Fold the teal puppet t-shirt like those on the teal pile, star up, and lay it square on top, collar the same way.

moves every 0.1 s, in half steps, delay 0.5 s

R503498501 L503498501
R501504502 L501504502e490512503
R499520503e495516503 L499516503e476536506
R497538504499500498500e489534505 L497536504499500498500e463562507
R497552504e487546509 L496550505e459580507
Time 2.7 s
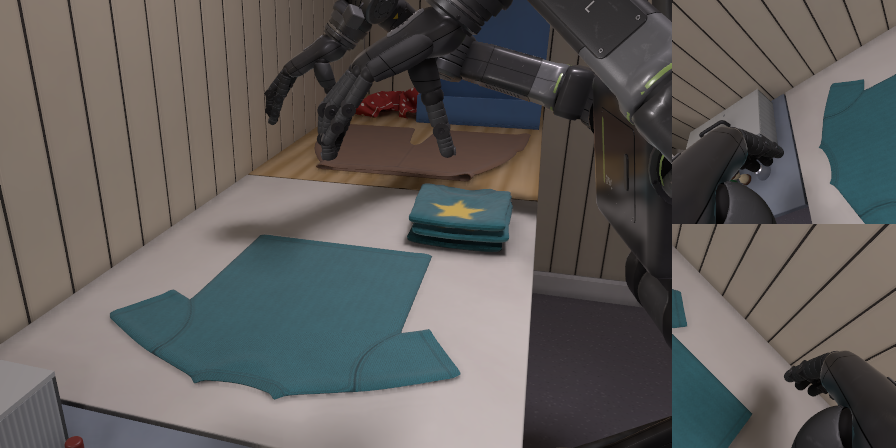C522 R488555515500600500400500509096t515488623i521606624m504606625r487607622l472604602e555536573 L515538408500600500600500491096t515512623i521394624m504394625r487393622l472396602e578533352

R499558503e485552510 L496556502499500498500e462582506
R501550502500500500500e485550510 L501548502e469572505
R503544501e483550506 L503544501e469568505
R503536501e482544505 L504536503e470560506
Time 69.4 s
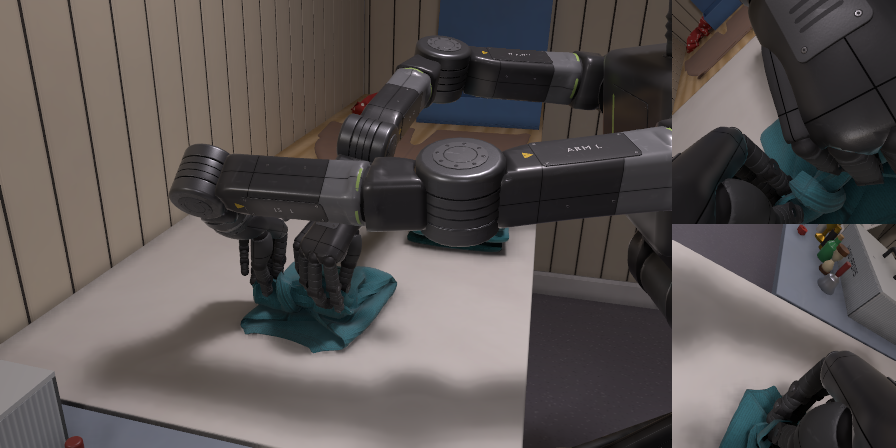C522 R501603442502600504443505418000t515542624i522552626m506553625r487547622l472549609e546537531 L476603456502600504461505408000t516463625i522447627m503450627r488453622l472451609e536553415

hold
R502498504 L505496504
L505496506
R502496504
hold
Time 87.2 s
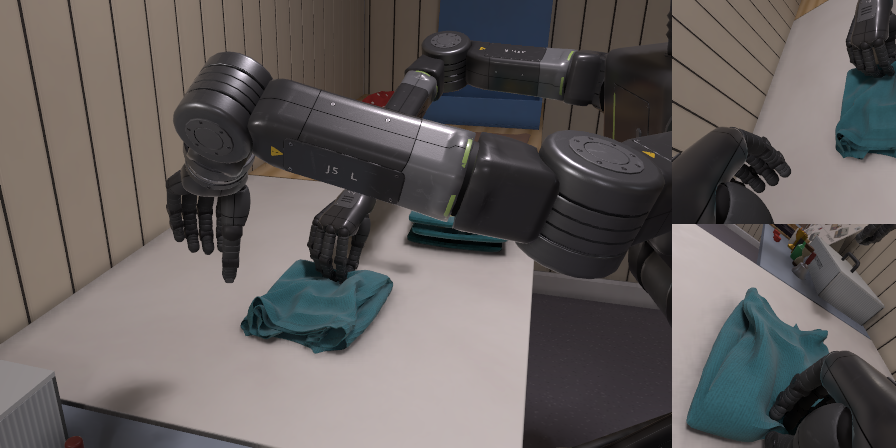C522 R503611479491598484444482419008t515535625i521558626m504558625r487558622l472558609e555540571 L470570410492600504535507406052t515486624i521420625m504420625r487420622l472417609e553540372

Rt501514496i499493498m500496498
Rt504533488i498485494m501493496
Rt506547476i497477489m501489493
Rt507552470i495474486m501486492
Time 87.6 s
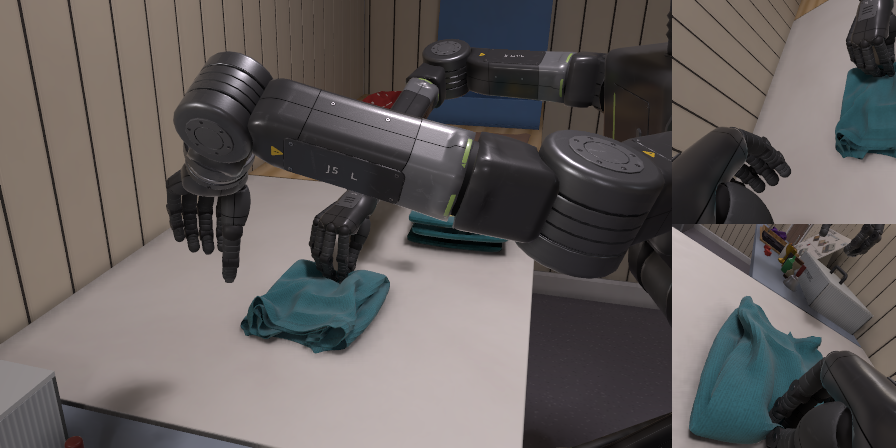C522 R503611478487596477445474421001t514537626i522553626m504553626r487551622l472552609e556544573 L470570410492600504535507406052t515486624i521420625m504420625r487420622l472417609e553540372

hold
Ri496473486
hold
hold
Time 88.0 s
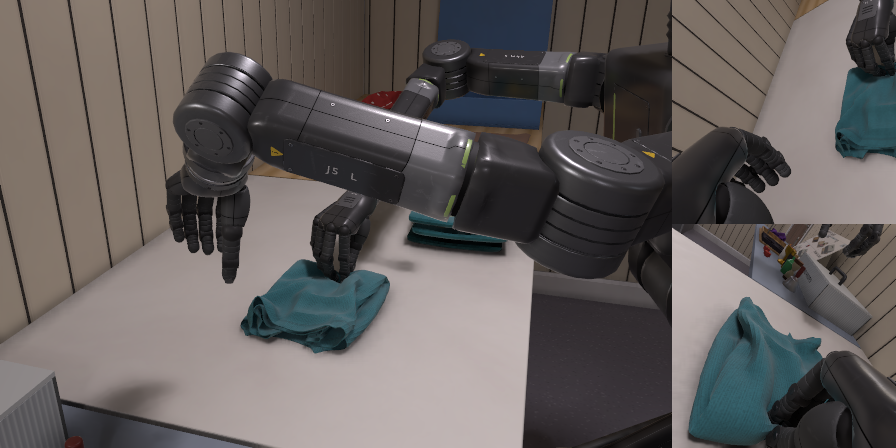C522 R503611478487596477445473421000t515539626i524551626m504552626r487548621l472549609e556544573 L470570410492600504535507406052t515486624i521420625m504420625r487420622l472417609e553540372

hold
R503492501498500501500
R503482501496500502500
R502472499495500503500r500499500e503488505
R501466497493500504500e503486505
R501462497493500504500e504486507
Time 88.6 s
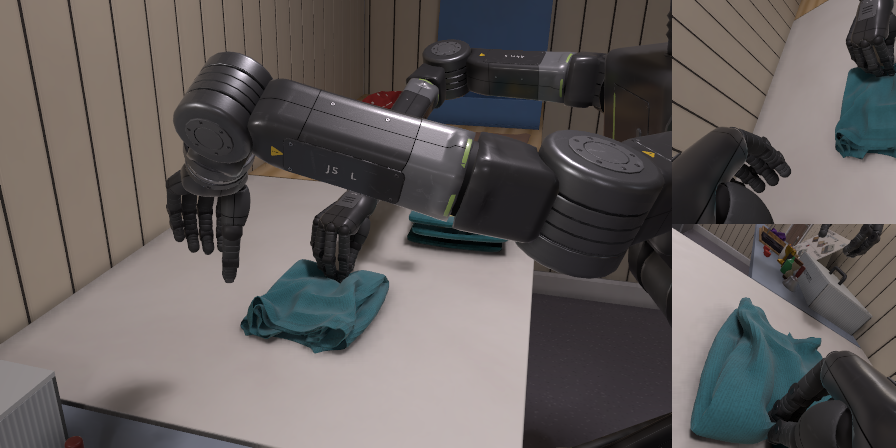C522 R503611478487596477445473421000t514542625i522552626m507553626r487548621l472549609e556544574 L470570410492600504535507406052t515486624i521420625m504420625r487420622l472417609e553540372

R501458497493500504500e505486506
R500456496e503478501
R498454492e499470494
R497454490e496466488
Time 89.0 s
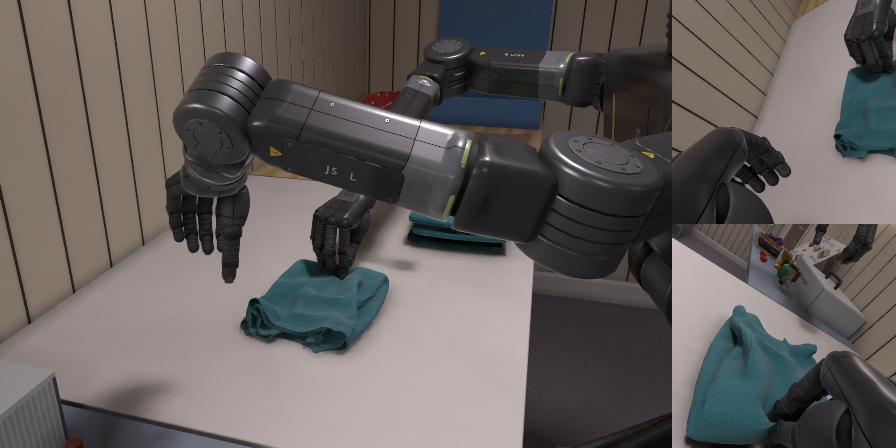C522 R503607477486596474446471421000t514542625i522552626m507553626r487547621l472549609e557543575 L470570410492600504535507406052t515486624i521420625m504420625r487420622l472417609e553541372

R496452488502500499500e497462486
R497450490
R497450490504500498500
R498450492505500497500
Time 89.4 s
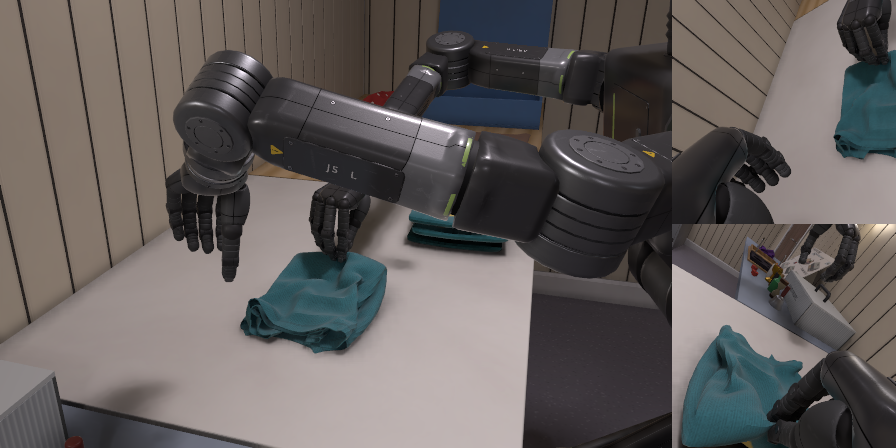C522 R502599476484594471446467423000t514542625i522552626m507553626r487547621l472549609e558540576 L470570410492600504535507406052t515486624i521420625m504420625r487420622l472417609e553540372

R500452491505500497500
R501454493505500497500
R503458496507500496500
R501460497509500495500
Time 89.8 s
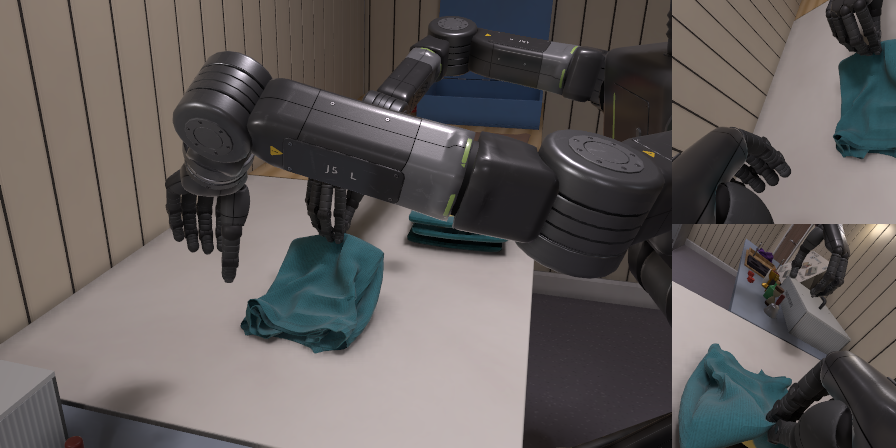C522 R501590474485595472446468422000t514542625i522552626m507553626r487547621l472549609e557532573 L470570410492600504535507406052t515486624i521420625m504420625r487420622l472417609e553540372

R501464497507500496500
R501466497505500497500
R502472499505502497500
hold
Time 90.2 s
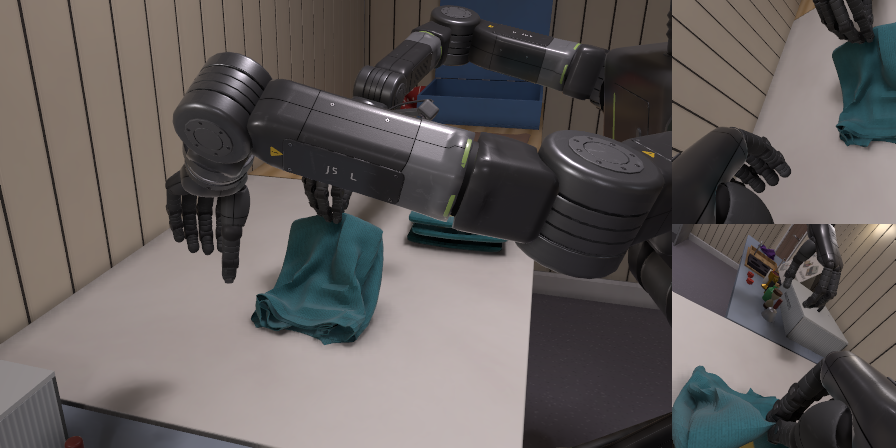C522 R500581472487596476445473421000t514542625i522552626m507553626r487547621l472549609e557527571 L470570410492600504535507406052t515486624i521420625m504420625r487420622l472417609e553540372

R503492501
hold
hold
hold
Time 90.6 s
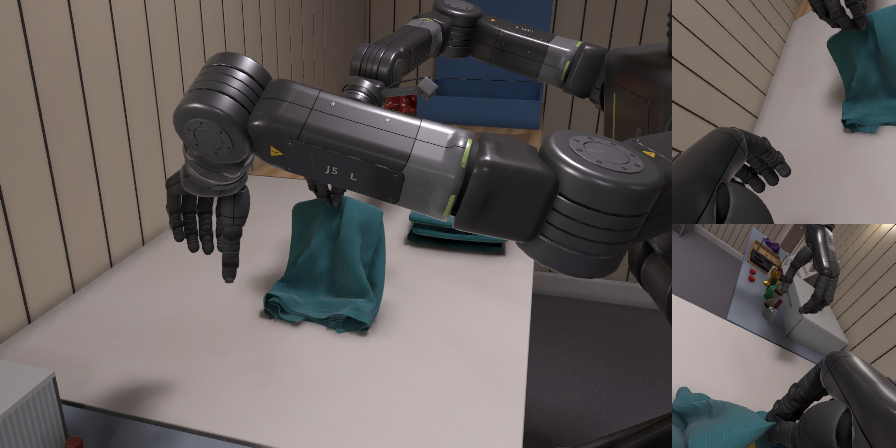C522 R500574472490598481444478420000t514542625i522552626m507553626r487547621l472549609e557524569 L470570410492600504535507406052t515486624i521420625m504420625r487420622l472417609e553540372

hold
R504482503502498499500e500492496
R504468503e502486495
R504458503502498499500e505484493
R504456503504498498500
R505456504505496497500
R507452505506496499500
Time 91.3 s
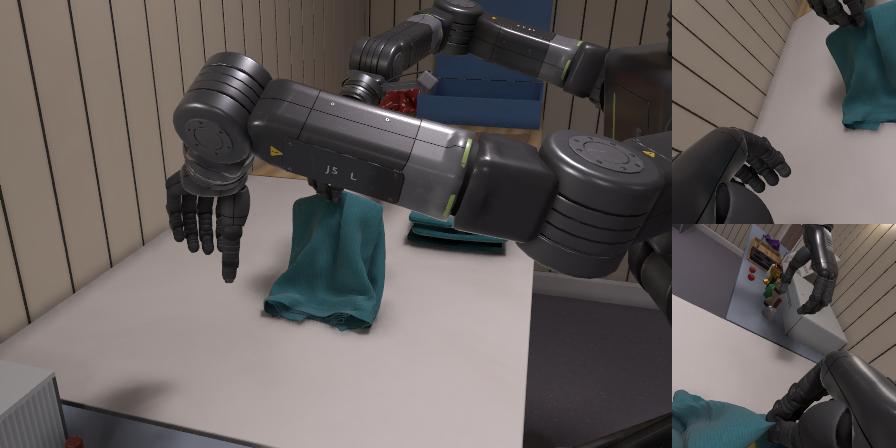C522 R500573472490598482444480420000t514542625i522552626m507553626r487547621l472549609e557522568 L470570410492600504535507406052t515486624i521420625m504420625r487420622l472417609e553540372

R507454510504496500500
R509454509504496498500
R510456515505496497500
R514454518505496497500
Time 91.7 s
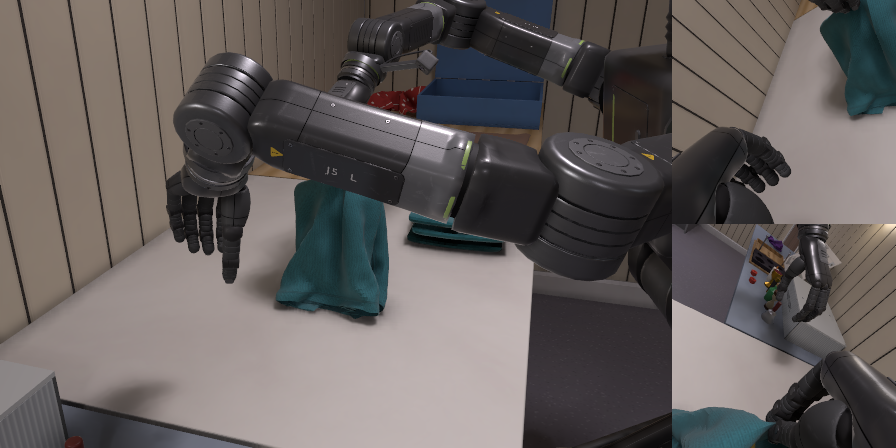C522 R501565472492598484445482418000t514542625i522552626m507553626r487547621l472549609e558519567 L470570410492600504535506406052t515486624i521420625m504420625r487420622l472417609e553541372

R518454527504494498500e514480511
R524452535504494498500e520482521
R530454545506494499500e523484527
R533462553505494497500e523492533
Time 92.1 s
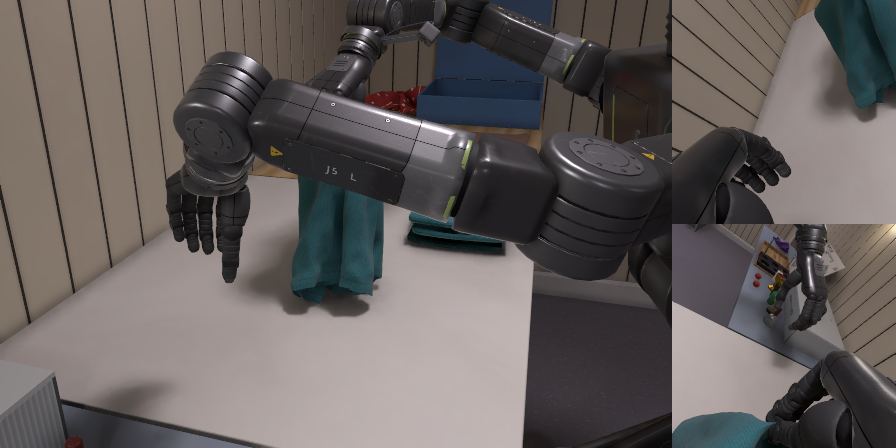C522 R502556473493599487447486416000t514542625i522553626m507553626r487547621l472549609e558516567 L470570410492600504535507406052t515486624i521420625m504420625r487420622l472417609e553541372

R536468553505492497500
R536476553505492497500
R537484555504492498500
R537488555504494498500
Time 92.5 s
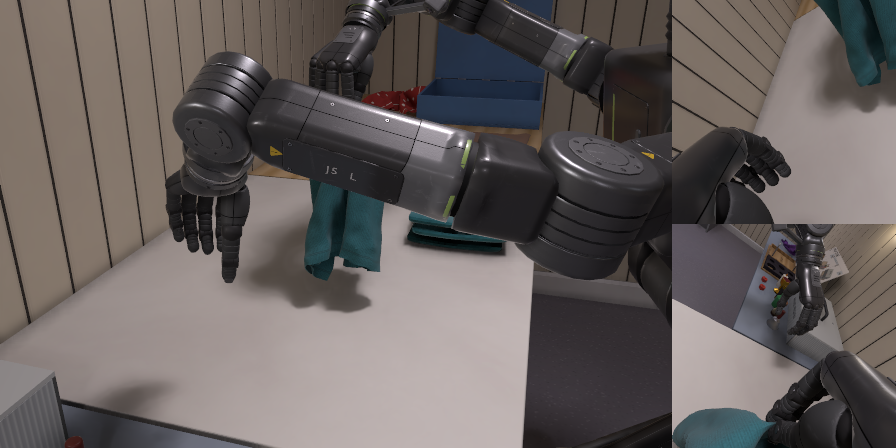C522 R506547479495599490451489414000t514542625i522553626m507553626r487547621l472549609e561512569 L470570410492600504535507406052t515486624i521420625m504420625r487420622l472417609e553541372

R538492557504494498500
R541490558504492498500e532508542
R542492561502492499500e539508545
R543492563504492498500e541510546
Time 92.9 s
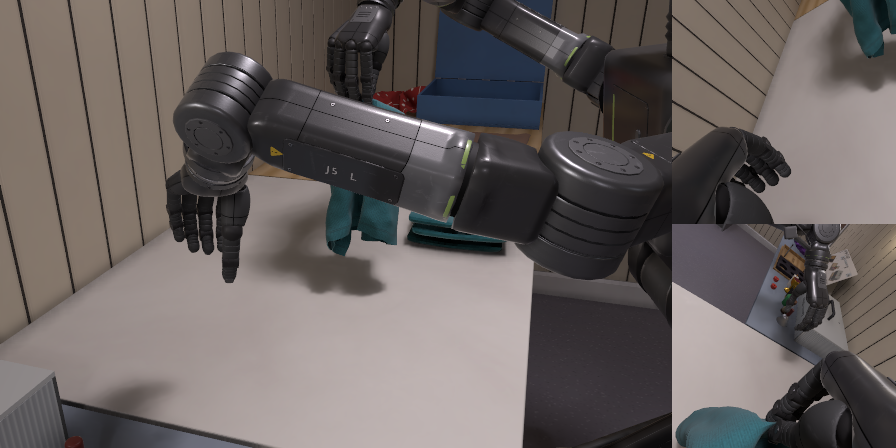C522 R512542490496600494455493411000t515542625i522553626m507553626r487547621l472549609e567511576 L470570410492600504535507406052t515486624i521420625m504420625r487420622l472417609e553541372

R543494563503492496500e539512541
R544494565503492496500
R545496567504492498500
R544496565504492498500
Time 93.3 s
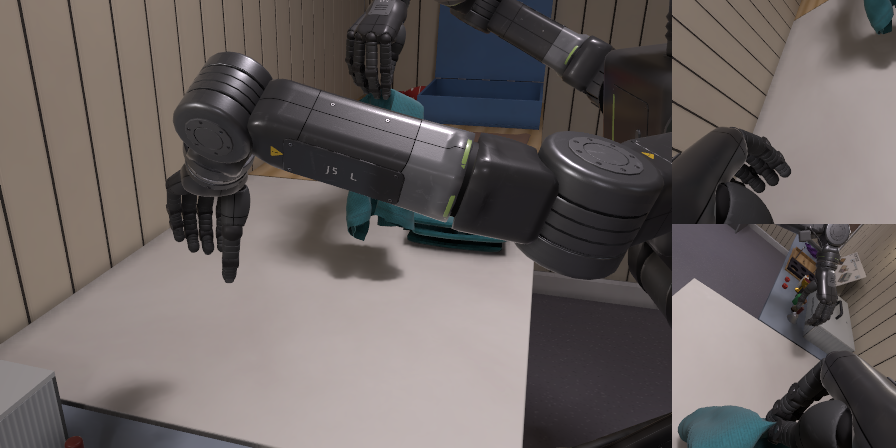C522 R520540501497600496459495409000t515542625i522553626m507553626r487547621l472549609e573513585 L470570410492600504535507406052t515486624i521420625m504420625r487420622l472417609e553541372

R546496564504492498500
R543496563504494498500
R544496561502494499500
R542496561502494499500e548516529
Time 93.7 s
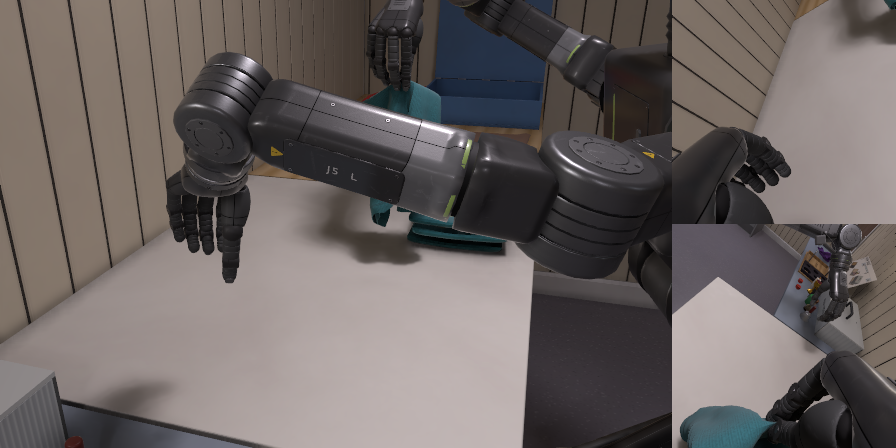C522 R529539514499600497464497407000t515542625i522553626m507553626r487547621l472549609e582516595 L470570410492600504535506406052t515486624i521420625m504420625r487420622l472417609e553541372

R542498560
R542498560
R542500560
R541498558
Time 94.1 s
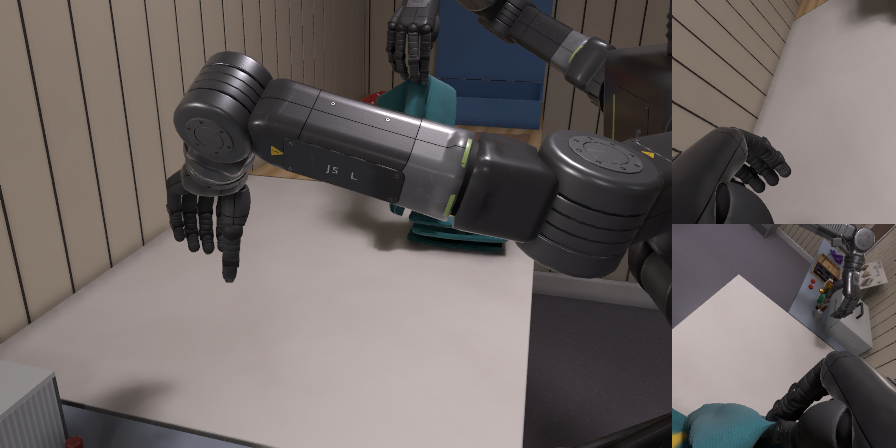C522 R538539527499600499469499405000t515542625i522553626m507553626r487547621l472549609e591520602 L470570410492600504535507406052t515486624i521420625m504420625r487420622l472417609e553541372

R540498556
R539500554
R539500550
R538500548
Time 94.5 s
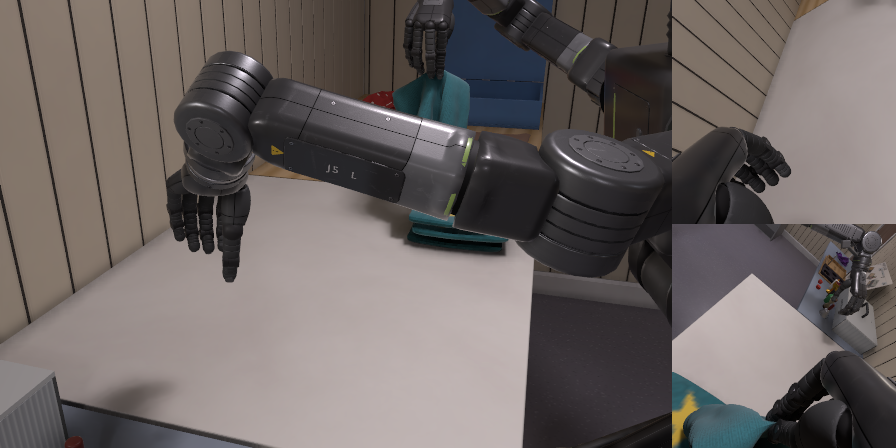C522 R546539540499600500471500404000t515542625i522553626m507553626r487547621l472549609e601524608 L470570410492600504535506406052t515486624i521420625m504420625r487420622l472417609e553540372

R536500544
R532500542
R531500538
R530502536
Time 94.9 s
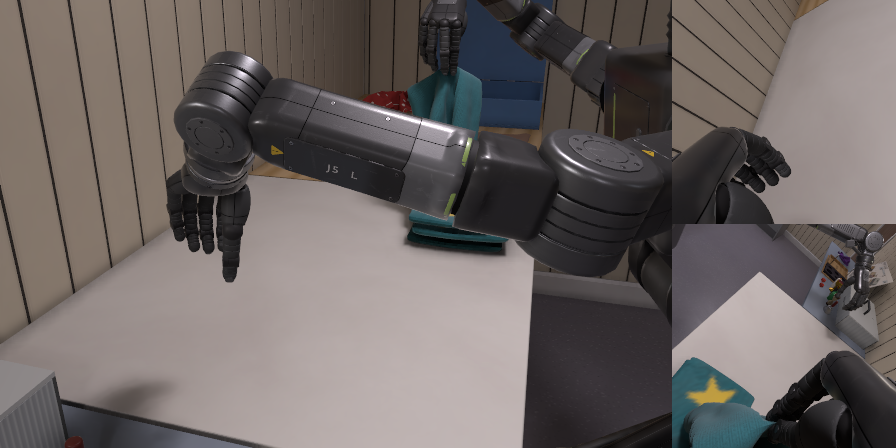C522 R554539551499600500470500404000t515542625i522553626m507553626r487547621l472549609e611530612 L470570410492600504535506406052t515486624i521420625m504420625r487420622l472417609e552541372

R530506532
R528510528
R526516525
R524520521
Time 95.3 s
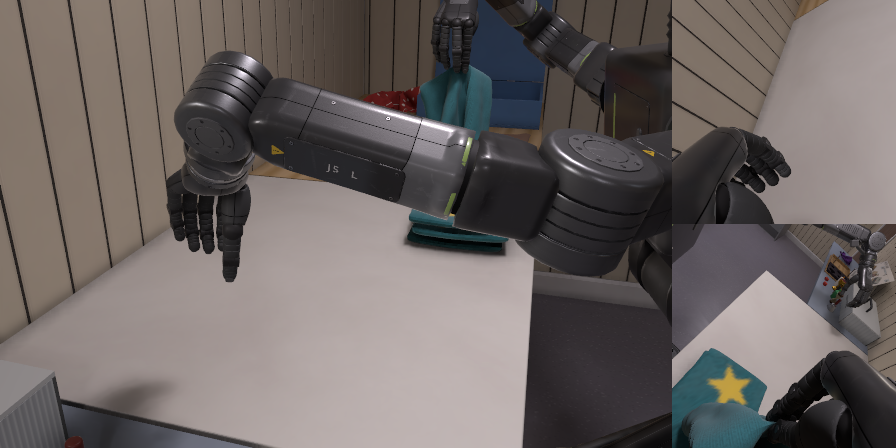C522 R561540560499600500471500404000t515542625i522553626m507553626r487547621l472549609e619535614 L470570410492600504535506406052t515486624i521420625m504420625r487420622l472417609e552541372

R523522520
R522518516
R514510511
hold
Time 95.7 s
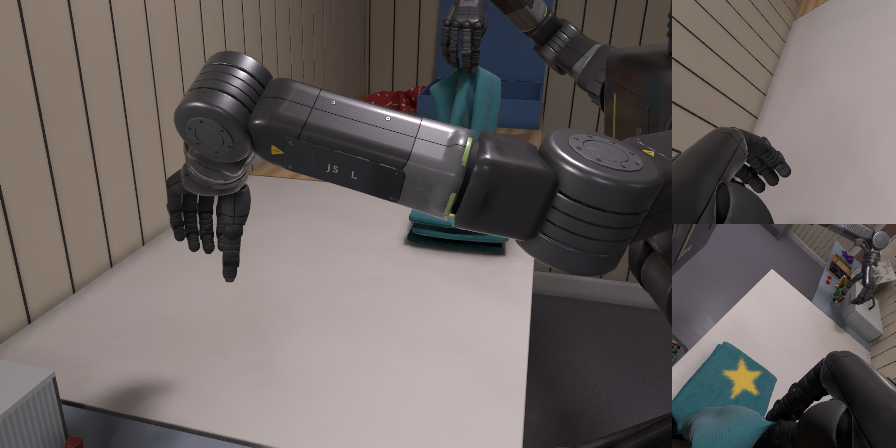C522 R566542567500600500471500404000t515542625i522553626m507553626r487547621l472549609e626539615 L470570410492600504535506406052t515486624i521420625m504420625r487420622l472417609e552541372

hold
hold
hold
hold
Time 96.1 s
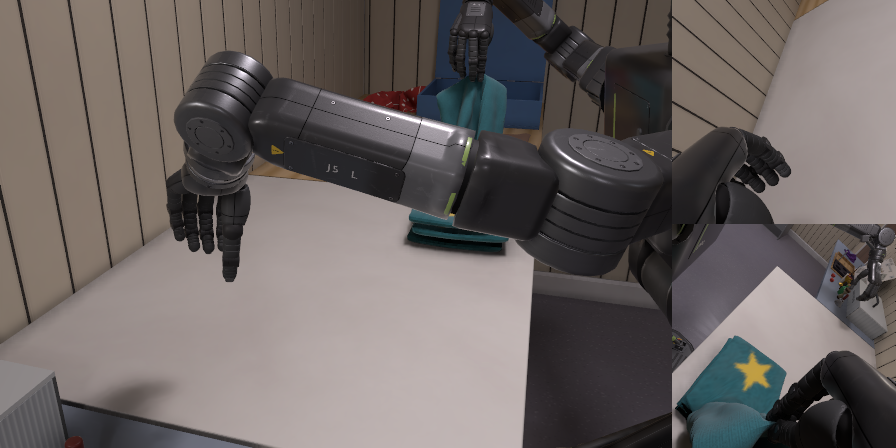C522 R570546571500600500471500404000t515542625i522553626m507553626r487547621l472549609e632542615 L470570410492600504535506406052t515486624i521420625m504420625r487420622l472417609e552541373

R503498496
hold
hold
hold
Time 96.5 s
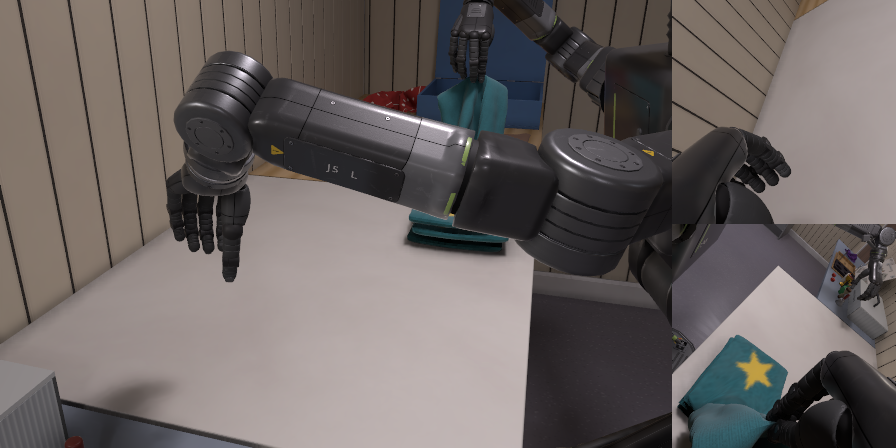C522 R571546571500600500471500404000t515542625i522553626m507553626r487547621l472549609e633543615 L470570410492600504535506406052t515486624i521420625m504420625r487420622l472417609e552541373

hold
hold
hold
hold
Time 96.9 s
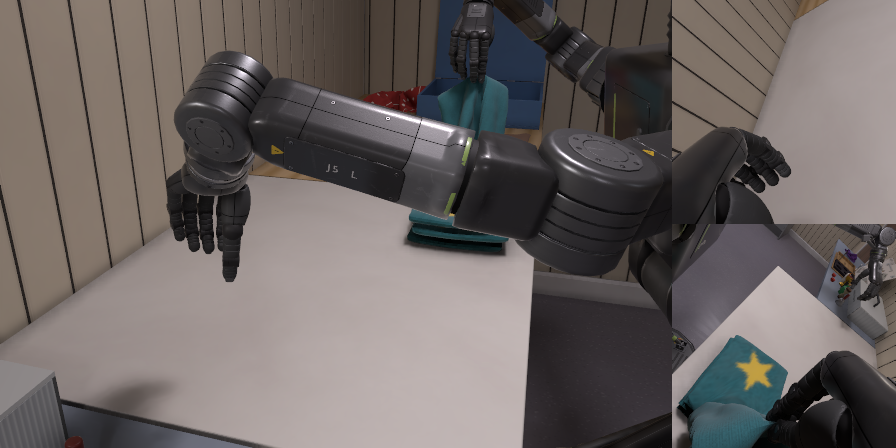C522 R571546571500600500471500404000t515542625i522553626m507553626r487547621l472549609e633543615 L470570410492600504535506406052t515486624i521420625m504420625r487420622l472417609e552541373

hold
hold
hold
hold
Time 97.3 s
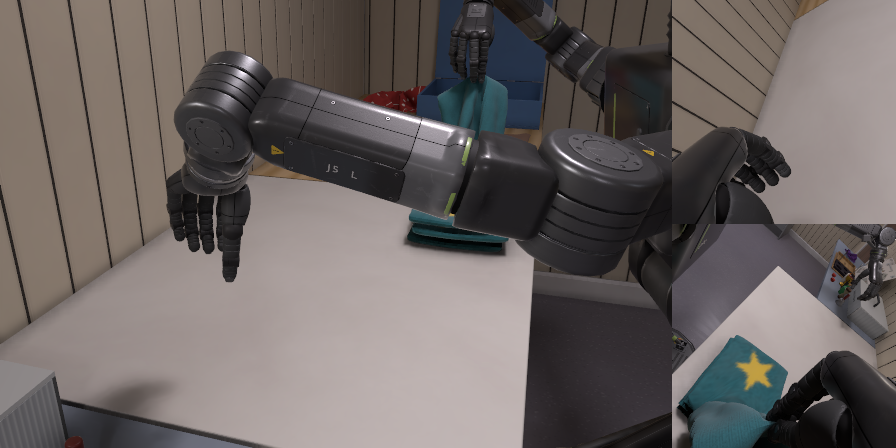C522 R571546571500600500471500404000t515542625i522553626m507553626r487547621l472549609e633543615 L470570410492600504535506406052t515486624i521420625m504420625r487420622l472417609e552541373

hold
hold
hold
hold
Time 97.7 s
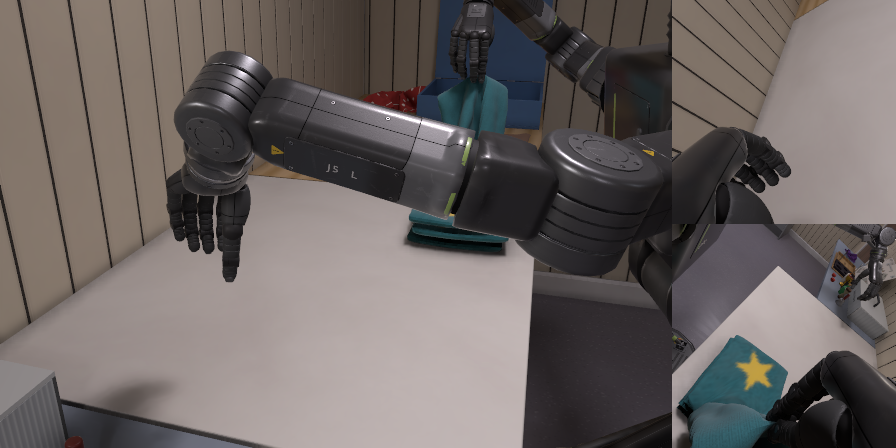C522 R571546571500600500471500404000t515542625i522553626m507553626r487547621l472549609e633543615 L470570410492600504535506406052t515486624i521420625m504420625r487420622l472417609e552541373

hold
hold
hold
hold
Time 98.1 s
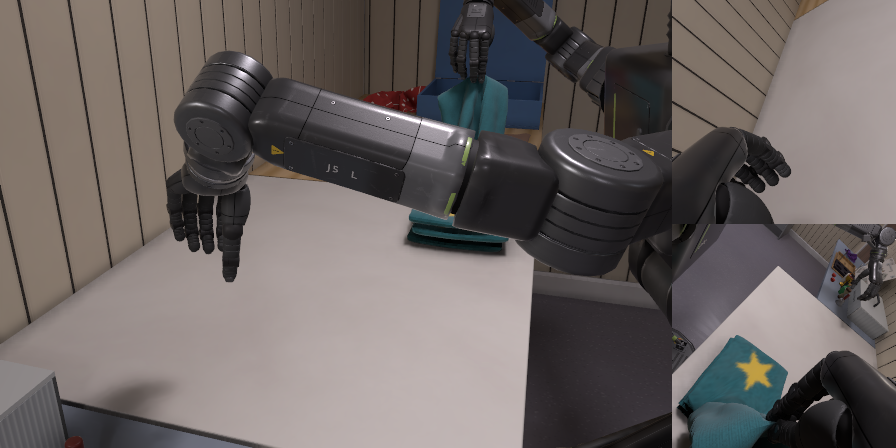C522 R571546571500600500471500404000t515542625i522553626m507553626r487547621l472549609e633543615 L470570410492600504535506406052t515486624i521420625m504420625r487420622l472417609e552541373

R504496507
R508498516
R510498524
R510498524
R510498524
R509498522
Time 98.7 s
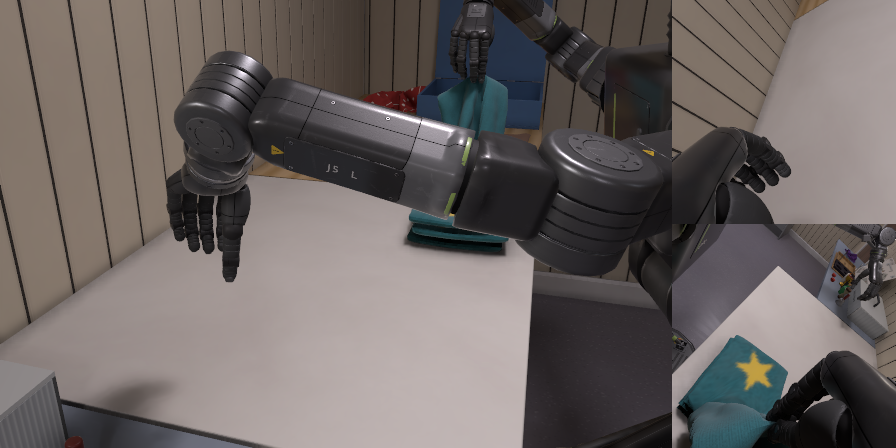C522 R571546571500600500471500404000t515542625i522553626m507553626r487547621l472549609e633543615 L470570410492600504535506406052t515486624i521420625m504420625r487420622l472417609e552541373

R509498522
R508500521
R508500521
R509502518
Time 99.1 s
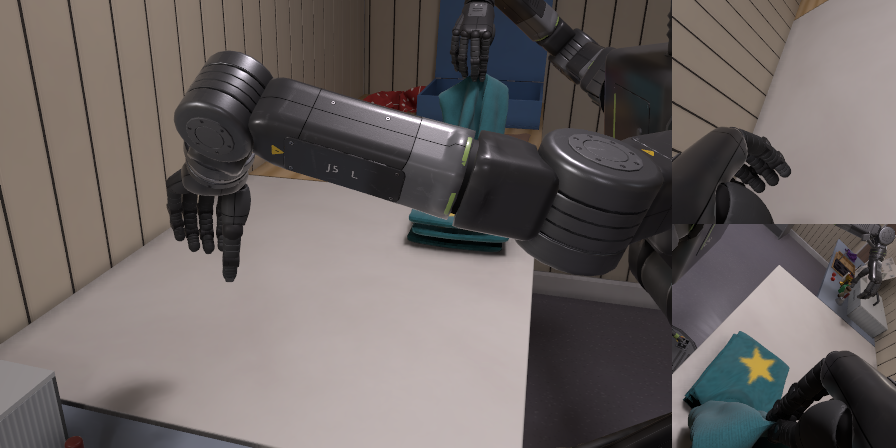C522 R572546576500600500471500404000t515542625i522553626m507553626r487547621l472549609e635544615 L470570410492600504535506406052t515486624i521420625m504420625r487420622l472417609e552541373

R507506514
R506512512e508510498
R505522509e510514497
R505528504e513516498
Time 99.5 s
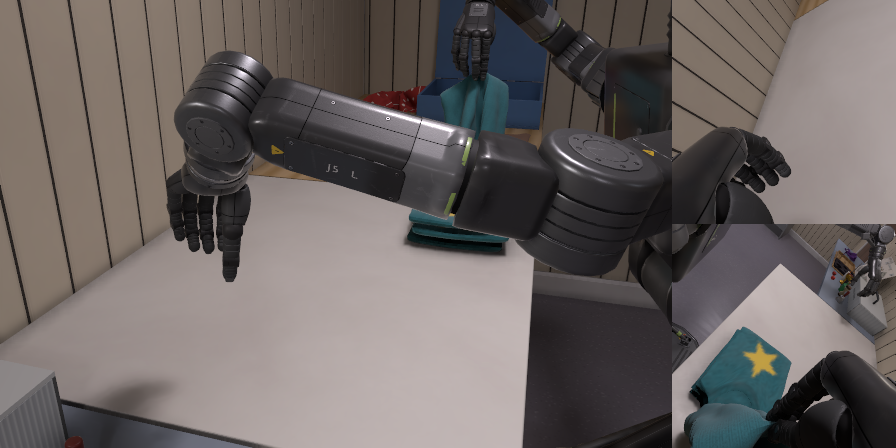C522 R573547580500600500471500404000t515542625i522553626m507553626r487547621l472549609e637545615 L470570410492600504535506406052t515486624i521420625m504420625r487420622l472417609e552541373

R501526493
R497520481
R494512471502500499500
R492508466
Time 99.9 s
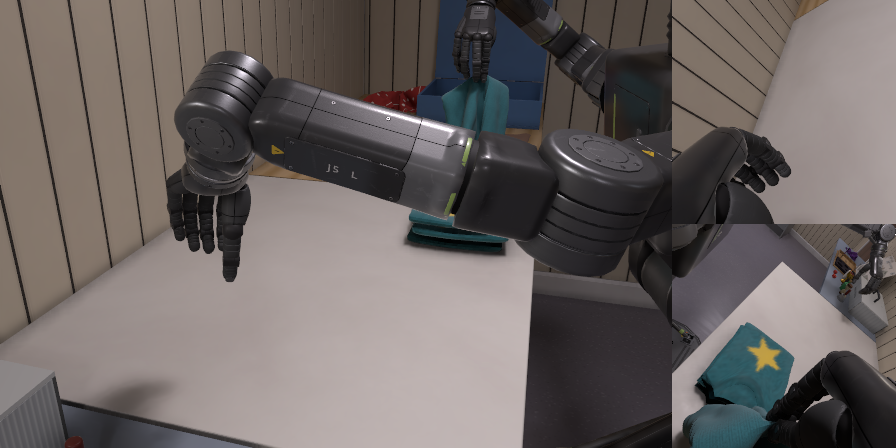C522 R575549584500600500471500404000t515542625i522553626m507553626r487547621l472549609e638546615 L470570410492600504535506406052t515486624i521420625m504420625r487420622l472417609e552541372

R490504463504500498500
R489502461504500500500
R491500460506500499500
R491498460506500499500
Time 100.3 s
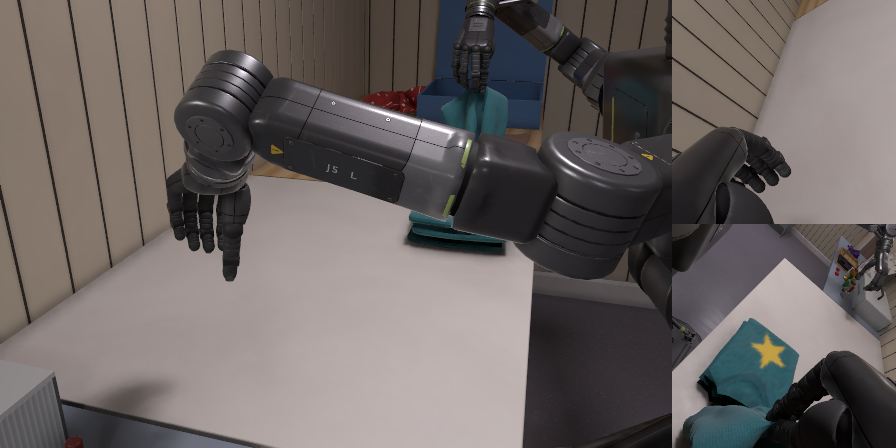C522 R574554582500600500471500404000t515542625i522553626m507553626r487547621l472549609e641548614 L470570411492600504535506406052t515486624i521420625m504420625r487420622l472417609e552541372

R491500460506500499500
R491500460504500500500
R491502460506500499500e476480501
R491504460510500497500e471476501
